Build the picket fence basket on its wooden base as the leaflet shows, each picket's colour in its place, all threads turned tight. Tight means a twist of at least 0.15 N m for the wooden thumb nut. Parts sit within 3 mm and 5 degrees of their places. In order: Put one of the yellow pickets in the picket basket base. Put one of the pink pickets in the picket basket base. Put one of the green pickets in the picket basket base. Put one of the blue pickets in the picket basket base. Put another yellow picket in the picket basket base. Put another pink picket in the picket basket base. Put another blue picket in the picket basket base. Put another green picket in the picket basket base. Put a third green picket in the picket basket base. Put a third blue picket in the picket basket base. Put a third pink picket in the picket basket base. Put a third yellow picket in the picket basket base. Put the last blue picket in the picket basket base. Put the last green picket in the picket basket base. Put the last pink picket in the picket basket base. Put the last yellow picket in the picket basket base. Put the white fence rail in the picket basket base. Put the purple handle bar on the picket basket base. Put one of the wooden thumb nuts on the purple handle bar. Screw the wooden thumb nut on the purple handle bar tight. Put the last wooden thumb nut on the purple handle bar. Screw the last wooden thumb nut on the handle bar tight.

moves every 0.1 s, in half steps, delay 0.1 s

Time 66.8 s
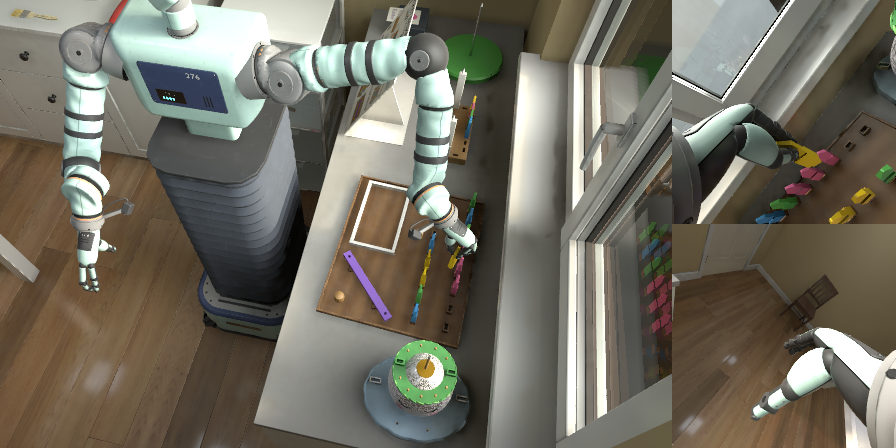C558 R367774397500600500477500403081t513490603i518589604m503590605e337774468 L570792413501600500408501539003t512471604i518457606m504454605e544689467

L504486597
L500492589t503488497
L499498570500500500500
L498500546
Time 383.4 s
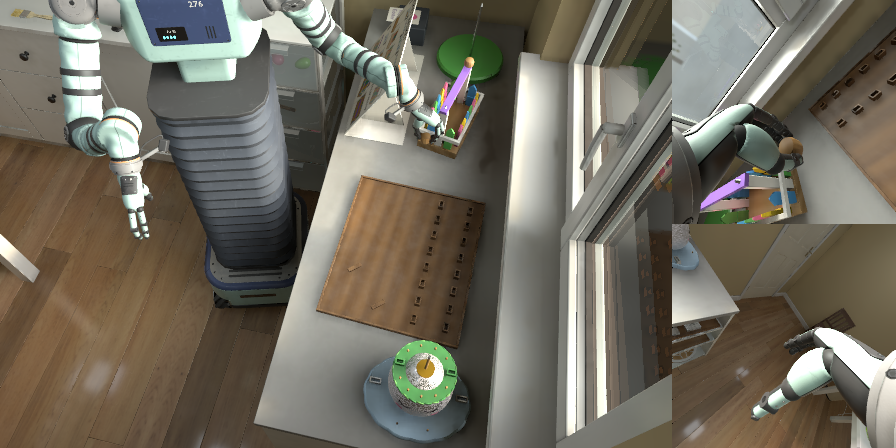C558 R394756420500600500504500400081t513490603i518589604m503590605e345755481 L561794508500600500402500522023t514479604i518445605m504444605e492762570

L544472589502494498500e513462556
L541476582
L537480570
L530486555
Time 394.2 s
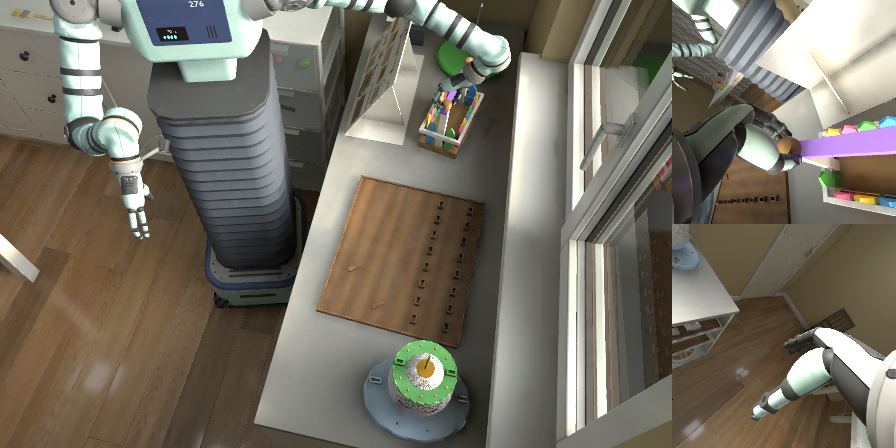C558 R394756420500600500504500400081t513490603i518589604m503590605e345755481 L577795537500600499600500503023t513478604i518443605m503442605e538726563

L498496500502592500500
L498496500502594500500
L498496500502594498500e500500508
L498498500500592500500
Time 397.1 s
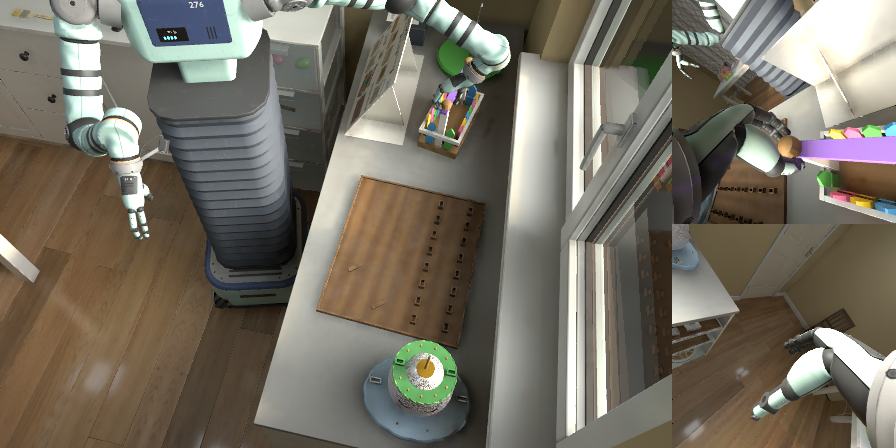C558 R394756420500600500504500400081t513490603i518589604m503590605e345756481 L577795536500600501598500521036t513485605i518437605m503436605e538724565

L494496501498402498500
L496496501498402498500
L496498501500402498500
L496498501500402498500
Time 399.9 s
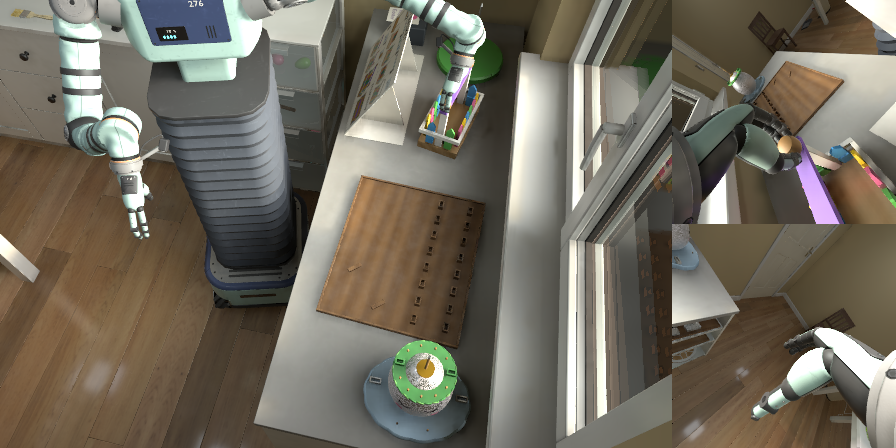C558 R394756420500600500504500400081t513490603i518589604m503590605e345755481 L577796537500600500545500590023t513477604i518442605m503442605e527728582

L498496500502596500500t501490498i499508499m500503500
L498496500502598500500
L500496500504598499500i500507498
L500496500504596499500t500492498i500505498m500501499
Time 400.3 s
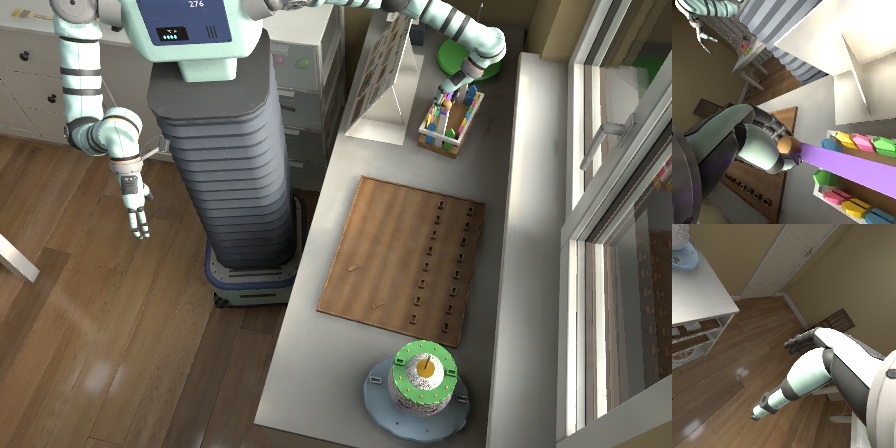C558 R394756420500600500504500400081t513490603i518589604m503590605e345755481 L577796537500600499594500535023t513478604i517442606m503442605e536727566

L498498500502596500500t500495499i500504499
L498496502502596500500t499497499i500503499m501500499
L498496502502596500500t500496499
L498496500502598498500t500494499i500505499m500501500e498502509
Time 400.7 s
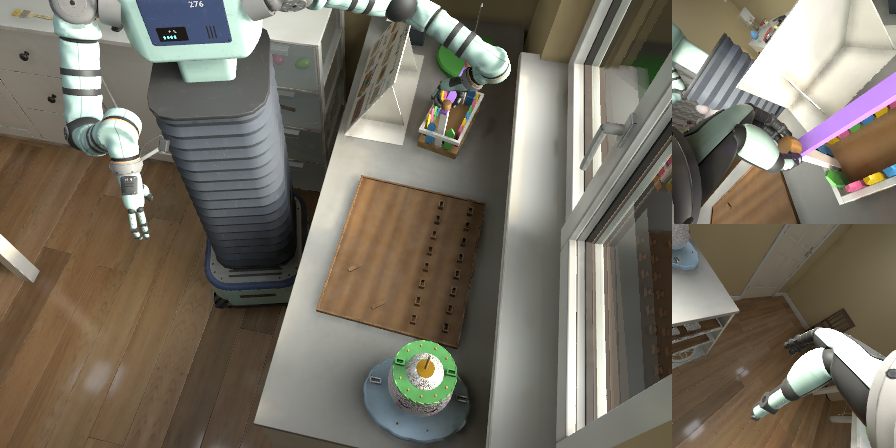C558 R394756420500600500504500400081t513490603i518589604m503590605e345755481 L577796536500600499593500463024t513478604i518442605m503442605e539727559

L498496500500596498500t500490498i500506499m500503500
L496498501500596500500i500506499
L496498499502594500500t499489497m500503499
L496498499500582500500t499491497i499504499
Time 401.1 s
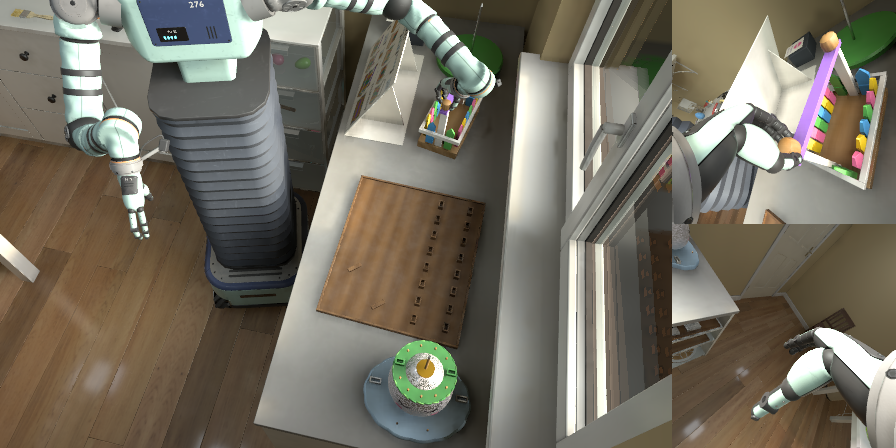C558 R394756420500600500504500400081t513490603i518589604m503590605e345755481 L577796536500600500542500409023t513478605i518444605m503442605e537729563

L496498501500564500500t499493498i499503499m500502499
L496496503500536498500t498495499i500502500
Lt498494499i500503500
Lt499491498i500504499
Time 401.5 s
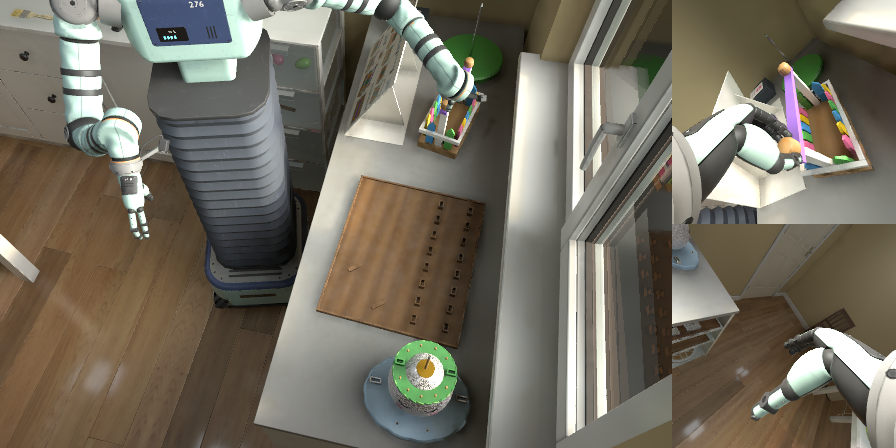C558 R394756420500600500504500400081t513490603i518589604m503590605e345755481 L577795536500600500494500400023t513478604i518443605m503442605e532733569

Lt499492498i500503499
Lt499495499i500502500m500501500
L496498503500496500500t500498500i500501500
L496498503500490500500t500501500i500499500m500499500
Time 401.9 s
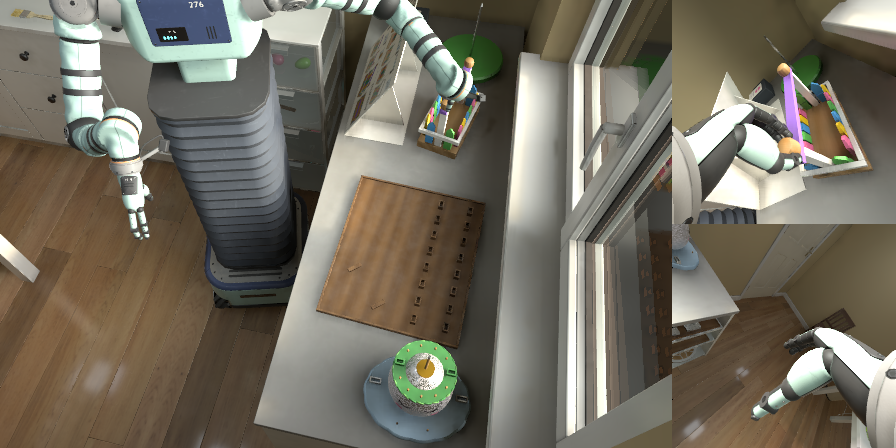C558 R394756420500600500504500400081t513490603i518589604m503590605e345755481 L577796536500600500495500400023t513478605i518444605m503442605e532733569

L496496501500468500500t500501500i500498500
L498496500500444500500t500502500i500497500m500497500
L498498502500424500500t500502500i500497500m500497500
L498496502500408500500t500505500i500495500m500495500
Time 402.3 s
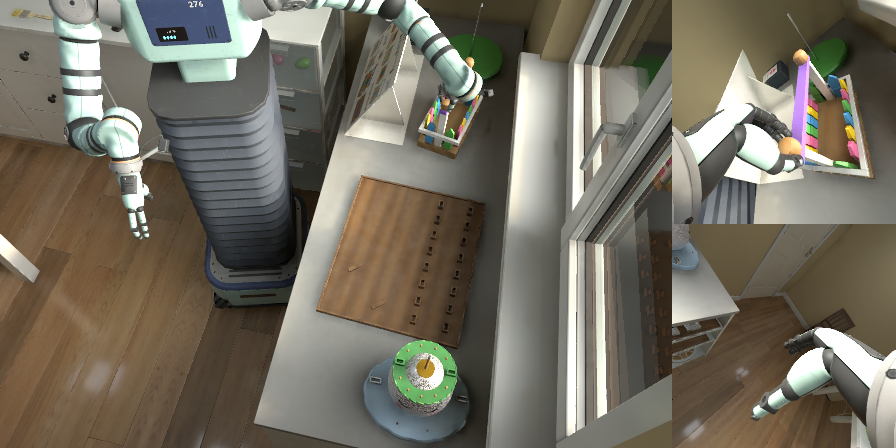C558 R394756420500600500504500400081t513490603i518589604m503590605e345755481 L577796536500600500526500403028t513481605i518441605m503440605e535731566

L498494502500402500500m500497500
L498494500498402500500e512490477
L496496503498402500500
L496496503500404500500
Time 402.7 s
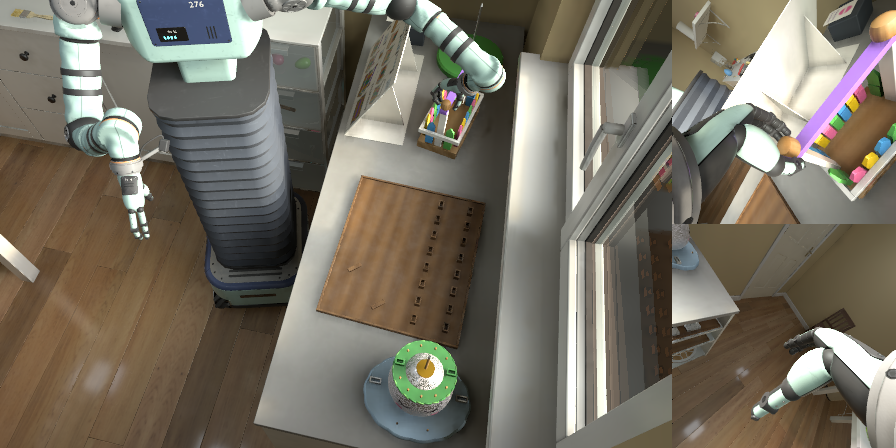C558 R394756420500600500504500400081t513490603i518589604m503590605e345755481 L577796536500600500585500448036t513485605i518437605m503437605e540726559

L496496503500404500500
L496496503500402500500
L496498503500402500500
L496498501500404498500
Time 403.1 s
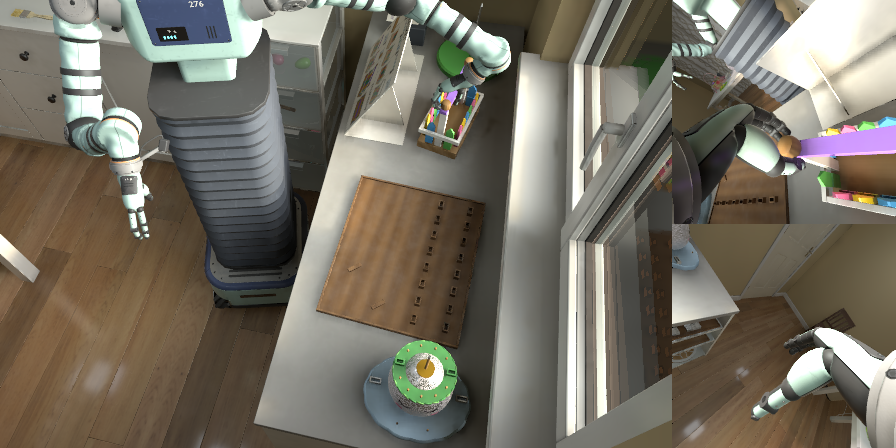C558 R394756420500600500504500400081t513490603i518589604m503590605e345755481 L577796537500600501598500521036t513485605i518437605m503437605e539725562

L496496501500404498500
L496496501498402498500
L494498501498402498500t499500500
L496498501500402498500
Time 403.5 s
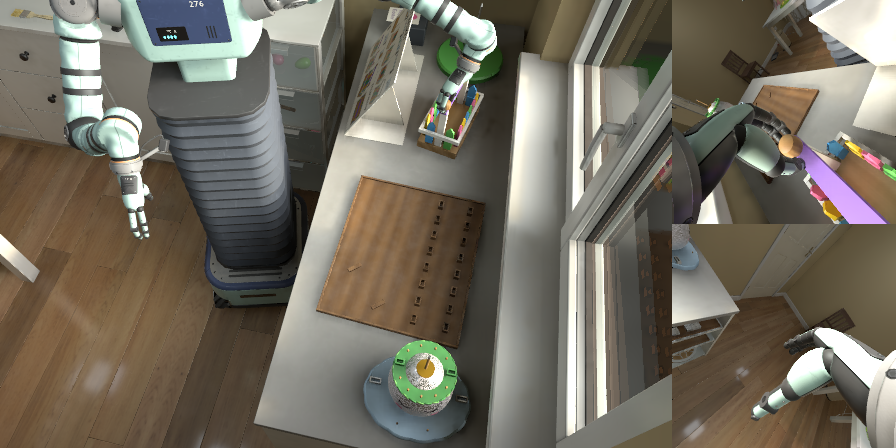C558 R394756420500600500504500400081t513490603i518589604m503590605e345755481 L577796536499600501556499583036t513485605i518437605m503437605e532725576

L496496501500402498500
L496496501498406498500
L496496499497418496500e452494546
L496496499497436496500e459508531
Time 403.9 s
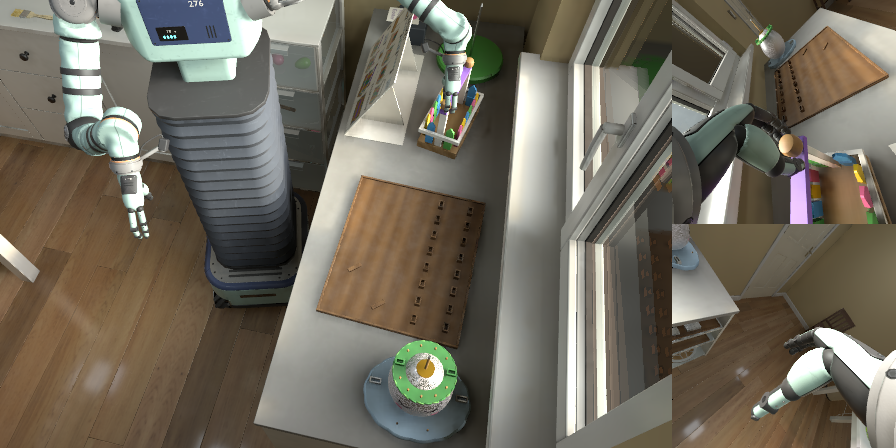C558 R393756421500600500504500400081t513490603i518589604m503590605e345755481 L577796537499600501486499599036t512485605i518437605m503437605e520723591

L496496499498464498500
L497496496500488498500
hold
hold
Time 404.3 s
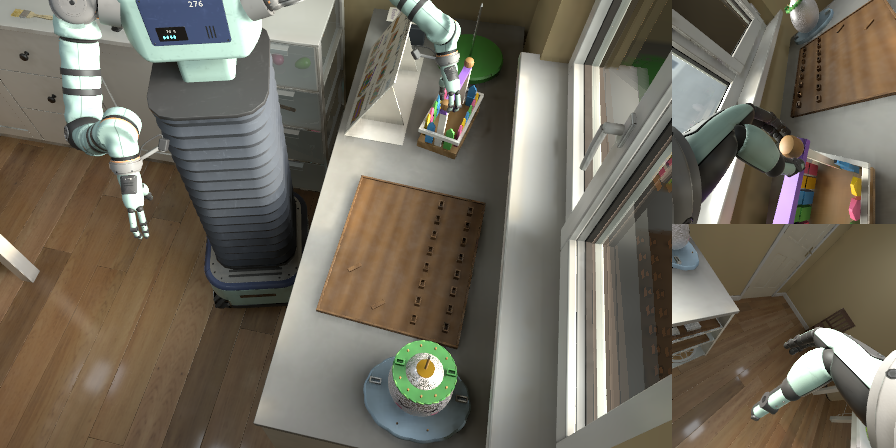C558 R393756420500600500504500400081t513490603i518589604m503590605e345755481 L577795536500600500463500593036t512485605i518437605m503437605e515723596

L496498501500502500500t500496500i500503500m500502501e493516497
L496498501500504500500t500494500i500505500m500504501e489522496
L496496501500504500500t500494500i500505500m500505500e493518495
L496496501500504500500t500498500i500501500m500501500e495512497
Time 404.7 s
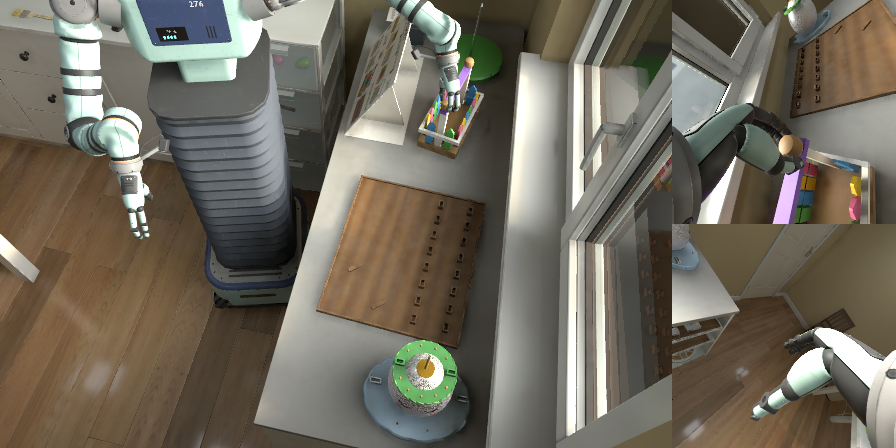C558 R394756420500600500504500400081t513490603i518589604m503590605e345755481 L576796536499600500464500593030t512482605i518440605m503439606e513726595

L498498498500504498500t501495499i499503499m500501499e499508496
L498498498500506500500t501492498i499506499m500502499e501506496
L498496500500508500500t501492498
L498496500500514500500t500494499
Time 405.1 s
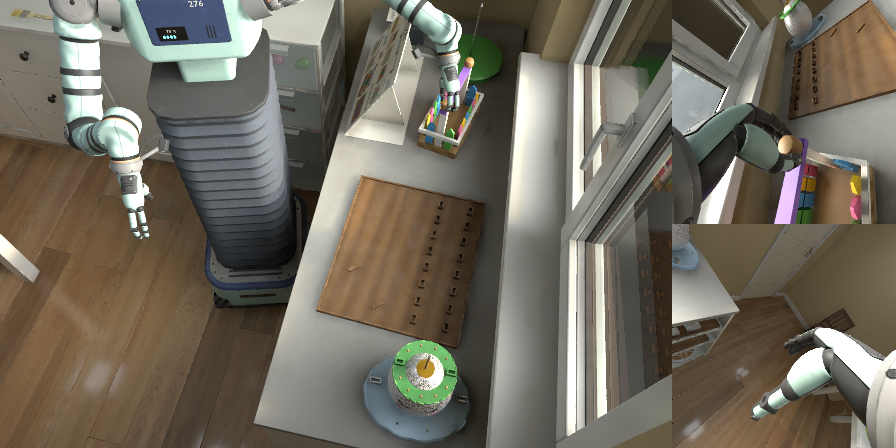C558 R394756420500600500504500400081t513490603i518589604m503590605e345755481 L576796536499600500468500595024t513478604i518441605m503441605e513727595

L498496500502534500500t500493499i500506499m500502500
L498496500502556500500i500507499
L500498500500576500500t500493498i500508498m500503499
L500498500500590500500
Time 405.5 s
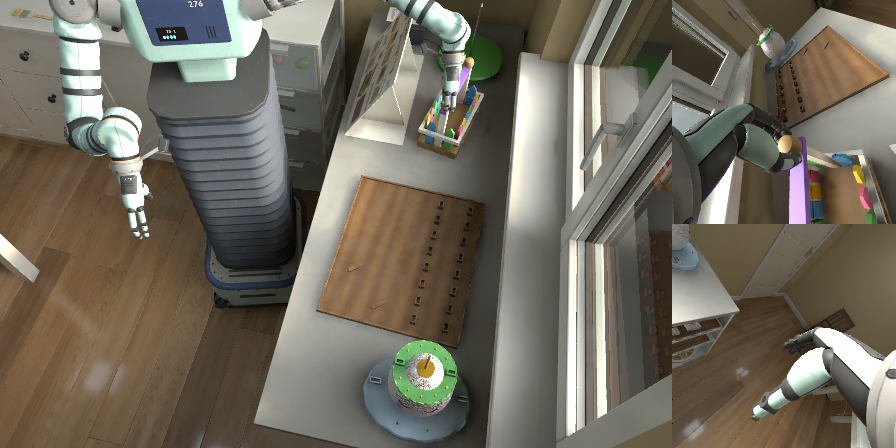C558 R393756420500600500504500400081t513490603i518589604m503590605e345755481 L576796537500600500501500600023t513477604i518441606m503442605e516729591

L498496500500596500500t499494499i500506499
L500496500502596500500m501502500
L500496500502596500500t500493499i500506499
L498496500502598500500
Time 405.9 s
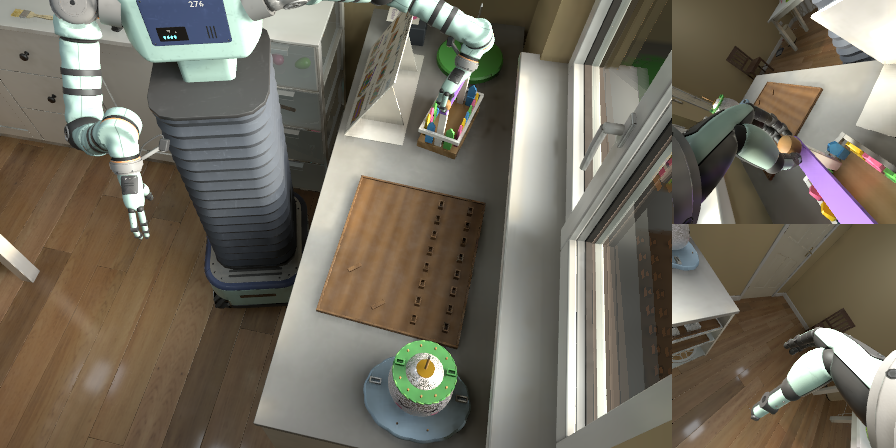C558 R394756420500600500504500400081t513490603i518589604m503590605e345755481 L577796537500600499567500574023t513478605i518442606m503442605e529729578

L498498500502598500500t500496499i499504499
L500496500504596499500t500497499i499503499m500501500
L500496500504596499500t500498499i500502499
L500496502502598500500
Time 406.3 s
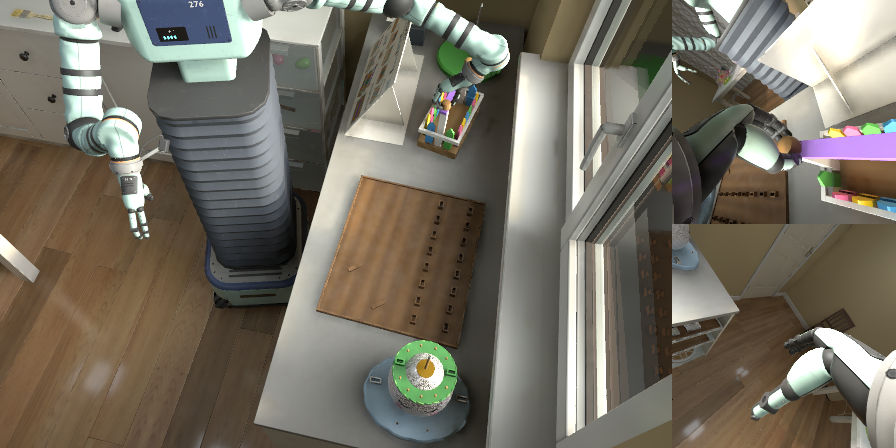C558 R394756420500600500504500400081t513490603i518589604m503590605e345755481 L577796537500600499600500509024t513478605i518442605m504442605e537727564

L498496502502598500500
L498496500502596500500t499494499i500505499m500502499
L500498500502596498500t500490498i499507499m500504499e497500507
L498498500502596498500t500489498
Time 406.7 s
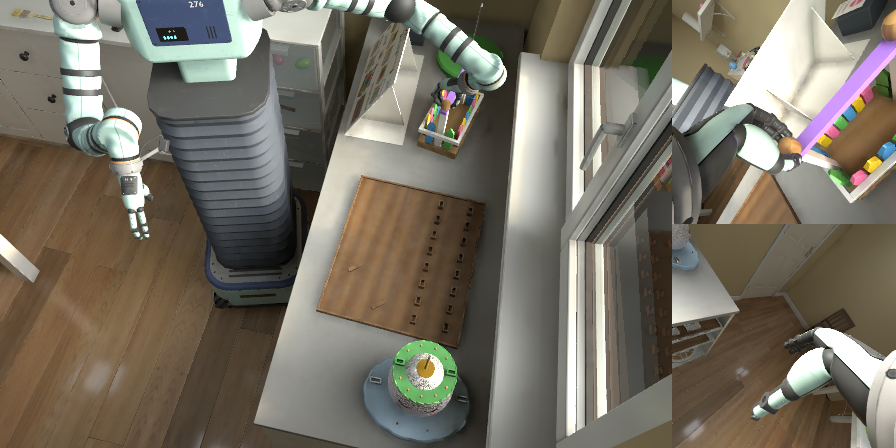C558 R394756420500600500504500400081t513490603i518589604m503590605e345755481 L577796537500600499584500446024t513479604i518442605m503442605e539728559

L496496499500596500500m500504499
L496498499500594500500t499492498i500504499
L496498501500582500500t498495498i500503499m500502499
L496496501500564500500t497496499i500502500e467532527
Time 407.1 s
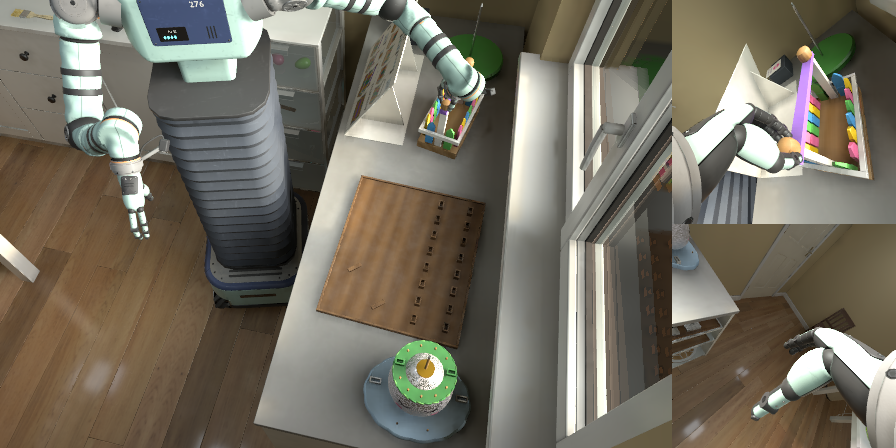C558 R394756420500600500504500400081t513490603i518589604m503590605e345755481 L577796536500600500517500401022t514478605i518444605m503442605e535731565

L496496501500536498500t498497499i500501500
Li500501500
Li500501500m501501500
Lt498497500
